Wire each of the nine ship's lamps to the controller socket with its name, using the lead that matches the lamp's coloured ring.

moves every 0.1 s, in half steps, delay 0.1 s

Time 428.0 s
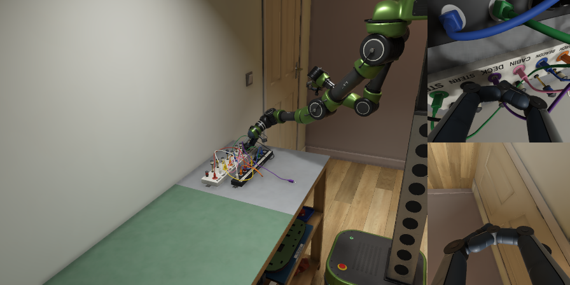C523 R651642785486552584404472502000t500482646i512478597m488520646e697643682 L530695679450586507435468431000t500510646i512521597m488490644e618622622

L500520496
L503522495
L503526495
L501522494498500499500
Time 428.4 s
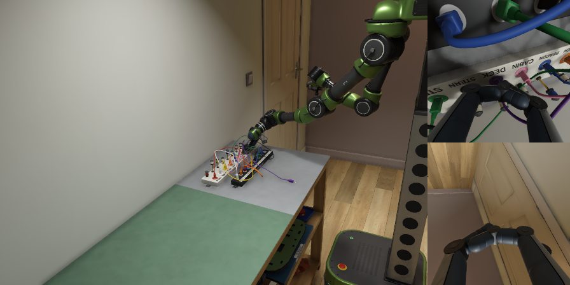C523 R651642785486552584404472502000t500482646i512478597m488520646e697643682 L530697679449586507435467431000t500510646i512521597m488491643e617620623

L502522492
L502520492
hold
hold
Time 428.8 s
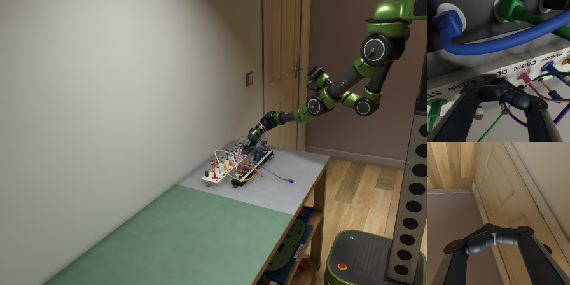C523 R651642785486552584404472502000t500482646i512478597m488520646e697643682 L530698679449586507435467431000t500511646i512521597m488492643e616619625

hold
L502506492
L502498492
L502494492
L504492493
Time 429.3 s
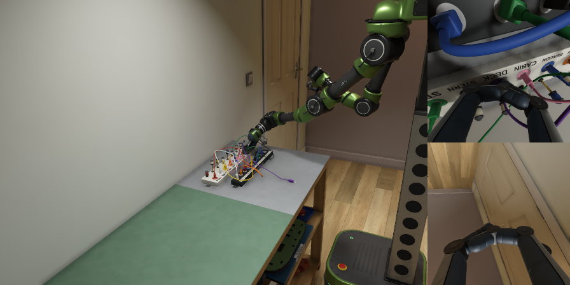C523 R651642785486552584404472502000t500482646i512478597m488520646e697643682 L530698679449586507435467432000t500511646i512521597m488491643e616620624

hold
L503494495
hold
hold
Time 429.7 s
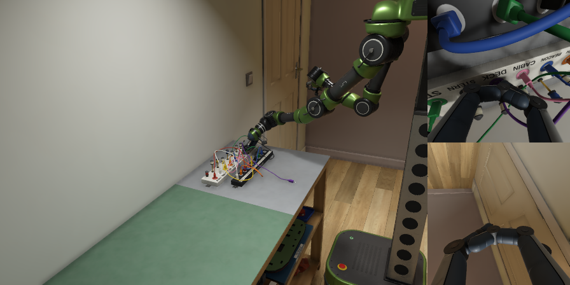C523 R651642785486552584404472502000t500482646i512478597m488520646e697643682 L530698679450586507435467432000t500510646i512521597m488490644e617621623

hold
Lt500505499m500496499
Lt500512499m500492498
Lt500510497m500492498
Lt500510499m500492498
Lt500501500m500493502
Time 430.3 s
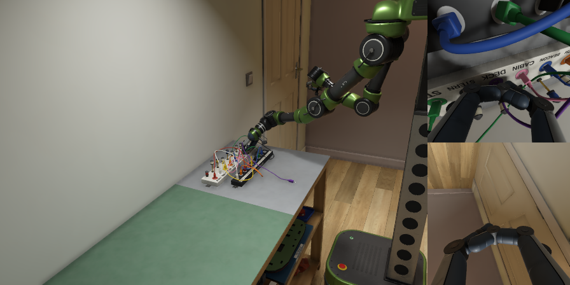C523 R651642785486552584404472502000t500482646i512478597m488520646e697643681 L530697679450586506435467432000t500520644i512521597m488484642e617621623

Lt500498501m500497504
Lt500496501m500501503
Lt500497501m500502503
hold
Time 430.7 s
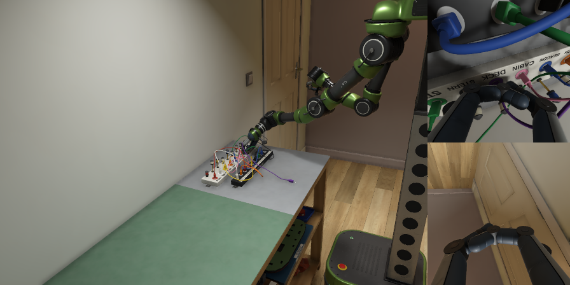C523 R651642785486552584404472502000t500482646i512478597m488520646e697643682 L530697679450586506435467432001t500519645i512521597m488480645e617621623

hold
Lt500499500
hold
Lm500500501
hold
L507492495m500499501
L518482491m500498500
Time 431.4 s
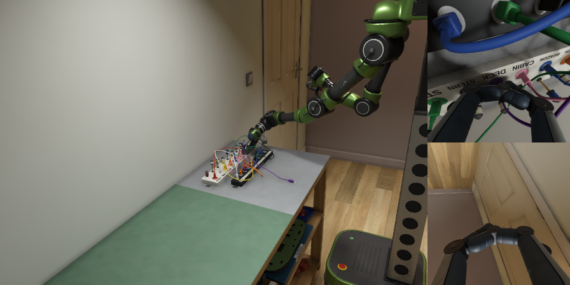C523 R651642785486552584404472502000t500482646i512478597m488520646e697643682 L530697679450586506435467432000t500517646i512521597m488481647e617621623

L530462488
L540440487499500497500m500500499
L540416487495502488500
L535400488488502479500
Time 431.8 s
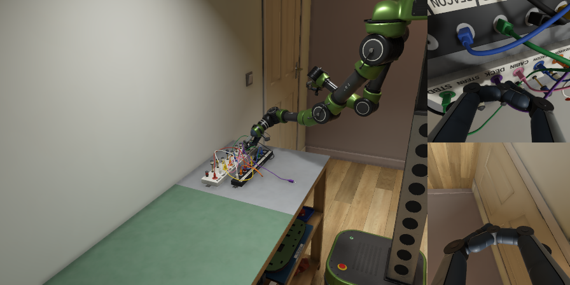C523 R651642785486552584404472502000t500482646i512478597m488520646e697643682 L536689677451587506434468432000t500517646i512521597m488480646e623628617

L527390487484504470500
L523386480480504463500
L524394461480504459500
L530412435479504456500
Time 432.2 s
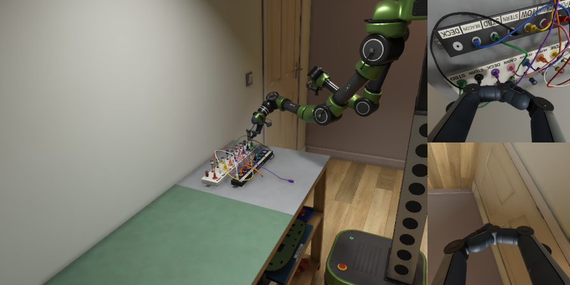C523 R651642785486552584404472502000t500482646i512478597m488520646e697643682 L541669673471596496426476437000t500517646i512521597m488480646e622627617

L538440410478504455500
L543466392478504455500
L545486384478504455500
L545496379478504455500
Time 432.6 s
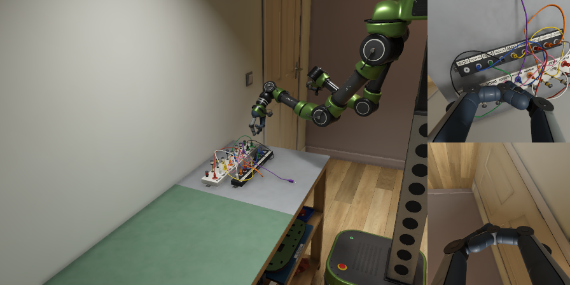C523 R651642785486552584404472502000t500482646i512478597m488520646e697643682 L547664658493599486421486440000t500517646i512521597m488480646e620629612

L545500379477506457500
L546500377478508460500
L546508377480510463500
L546524380481512466500
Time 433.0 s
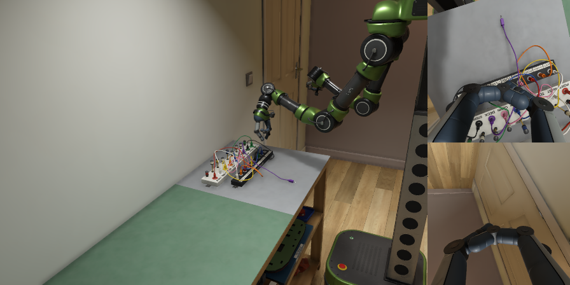C523 R651642785486552584404472502000t500482646i512478597m488520646e697643682 L555664638515596474417498445000t500517646i512521597m488480646e622633604

L543544392480512463500
L537566409479508461500
L529578425478502460500
L523584436476498459500
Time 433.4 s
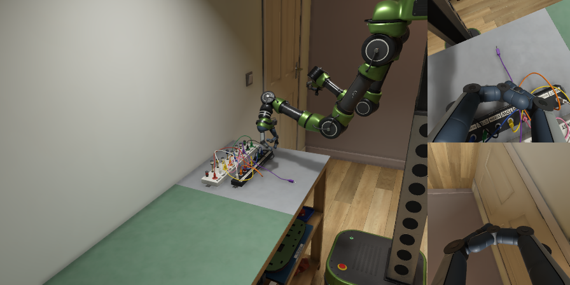C523 R651642785486552584404472502000t500482646i512478597m488520646e697643682 L562673622533587463415510449000t500517646i512521597m488480646e624637597

L520580443476498459500
L521578450477498457500
L519574458476500459500
L518568469478502460500
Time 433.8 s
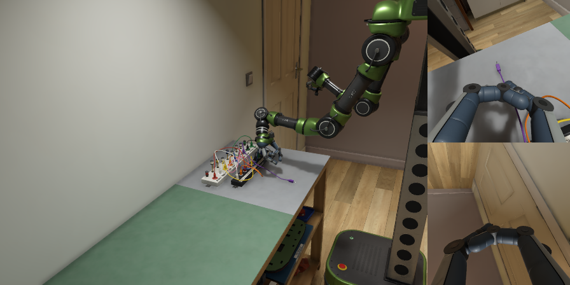C523 R651642785486552584404472502000t500482646i512478597m488520646e697643682 L565686613553570452420523445000t500517646i512521597m488480646e619634598

L515558479480502463500
L511546487484502465500
L509530491487502473500
L507516495
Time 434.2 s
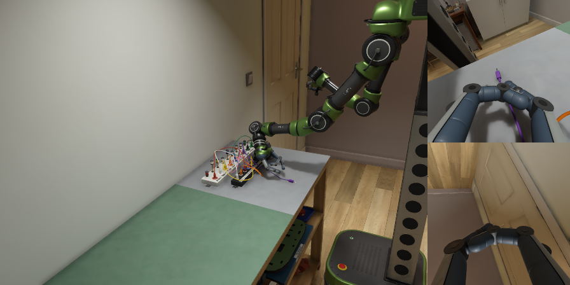C523 R651642785486552584404472502000t500482646i512478597m488520646e697643682 L567694611565552445425533443000t500517646i512521597m488480646e610627604

hold
hold
hold
hold
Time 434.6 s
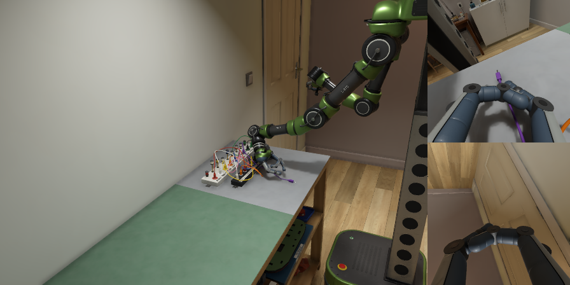C523 R651642785486552584404472502000t500482646i512478597m488520646e697643681 L568695610566550444425534443000t500517646i512521597m488480646e608626605

L523508480
L546518462
L556528454
L549530460
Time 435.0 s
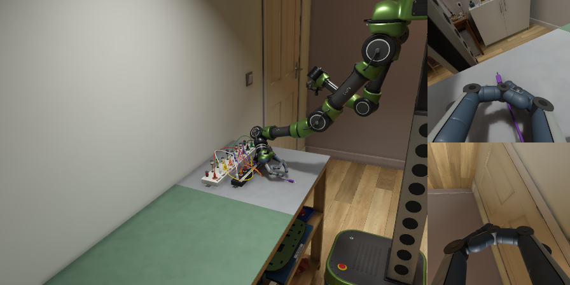C523 R651642785486552584404472502000t500482646i512478597m488520646e697643682 L573698606566550444425534443000t500517646i512521597m488480646e615632600

L531530473
L518530487
L508526493
L504522497
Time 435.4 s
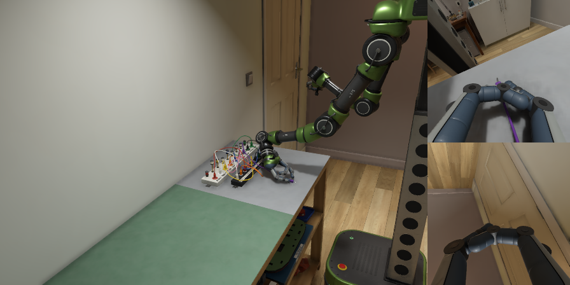C523 R651642785486552584404472502000t500482646i512478597m488520646e697643682 L577703603566550444425534443000t500517646i512521597m488480646e618634598

hold
Lt500501500
Lt500503500
Lt500505501
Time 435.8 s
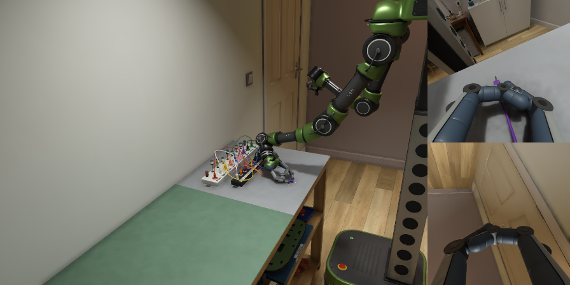C523 R651642785486552584404472501000t500482646i512478597m488520646e697643682 L577704603566550443425534443000t500516644i512521597m488480646e617633599

Lt500506502
Lt500508503
Lt500504502m500516496
Lt500485497m500517494
Lt500484497m500516494
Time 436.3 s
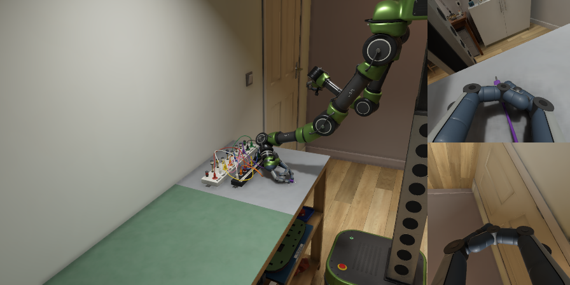C523 R651642785486552584404472502000t500482646i512478597m488520646e697643682 L577704603566550443425534443000t500514645i512521597m488491644e617633599

Lt500486497m500515494
Lt500488497m500516493
Lt500487496
Lt500486496
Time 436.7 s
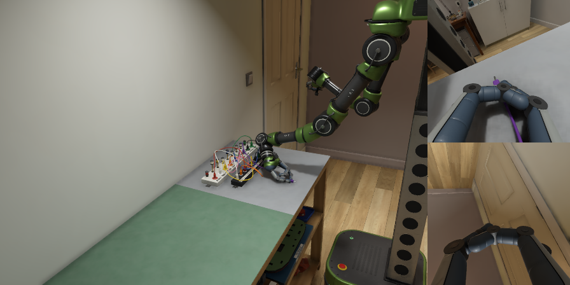C523 R651642785486552584404472502000t500482646i512478597m488520646e697643682 L577704603566550444425534443000t500510646i512521597m488490644e617633599

hold
Lm500517492
hold
hold
L504484500
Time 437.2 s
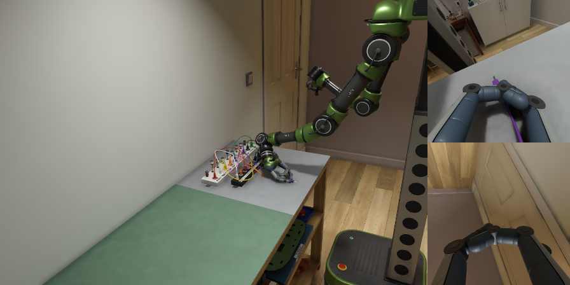C523 R651642785486552584404472502000t500482646i512478597m488520646e697643682 L577704603566550444425534443000t500509647i512521597m488489644e617633599

L504464500502500501500
L501440507508504506500
L499428515515506514500
L497424528522510522500
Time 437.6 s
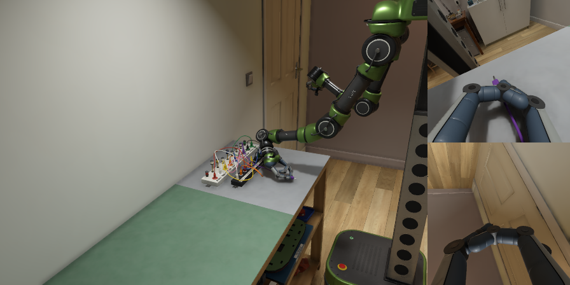C523 R651642785486552584404472502000t500482646i512478597m488520646e697643682 L576697604563554445423534446000t500509647i512521597m488489645e622636596

L496424536529514528500
L492420547532516530500
L490414555534518530500
L488406564536518531500
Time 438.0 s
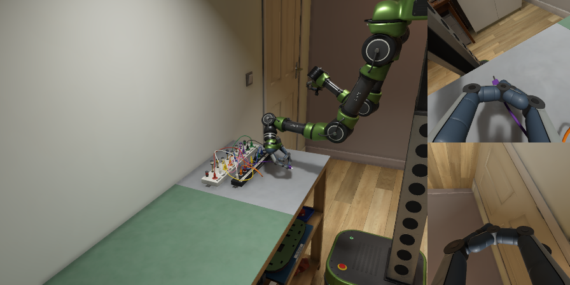C523 R651642785486552584404472502000t500482646i512478597m488520646e697643682 L575684612548573451414529458000t500509647i512521597m488489645e630640592

L488400568536516531500
L485396575536514531500
L483400583535512529500
L478424598535510524500
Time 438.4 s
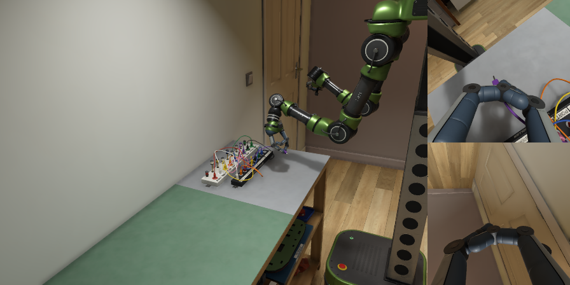C523 R651642785486552584404472502000t500482646i512478597m488520646e697643682 L572668624530589464406520471000t500509647i512521597m488489645e632640593

L475454613532506521500
L473478621533506523500
L472492623534510526500
L473496621537512530500
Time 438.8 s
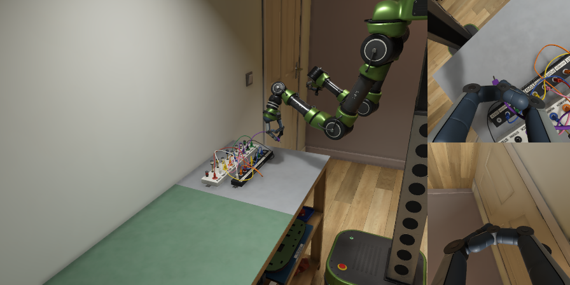C523 R651642785486552584404472502000t500482646i512478597m488520646e697643682 L566663646514597482403510480000t500509647i512521597m488489645e630638599

L473498621538514530500
L473500621539514533500
L475508617539514533500
L478534607539514533500
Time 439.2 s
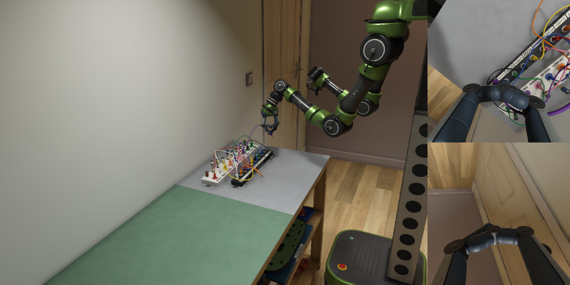C523 R651642785486552584404472502000t500482646i512478597m488520646e697643682 L562663664498600500401498487000t500509647i512521597m488489645e631637602

L480562589539514533500
L488590559538514532500
L494604530538514532500
L500604509538512532500
